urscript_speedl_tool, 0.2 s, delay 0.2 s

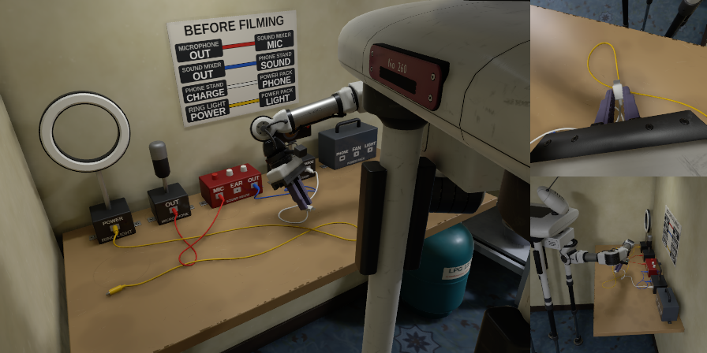R 70 498 850, 44 86 -27, -52 0 -85, 16. Base. Camera 583, -3 44 90, 100 7 0

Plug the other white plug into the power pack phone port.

speedl(in_tool([0.076, -0.188, 0.049, 0.71, 0.00, -1.23]), a=5)
rq_move(240)
set_base([0.000, 0.000, 0.00])
